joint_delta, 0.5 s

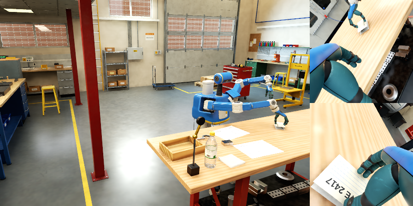R joints 98 22 -72 64 -103 63 -145, 666 138 40, 1 0 -100, 85 52 1, 57, tips 15 9 125, 21 79 125, 4 82 126. L joints 71 133 -61 96 145 -81 -51, 353 509 174, 0 0 -100, -77 64 0, 96, tips 15 12 123, 21 -106 124, 4 -106 125. Torso joints 447. Base. Camera 1472 -1964 798, -77 58 -28, 60 80 0

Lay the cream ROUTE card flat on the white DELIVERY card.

R486499490510486484512486t501513499i500492499m500496500 B500500500
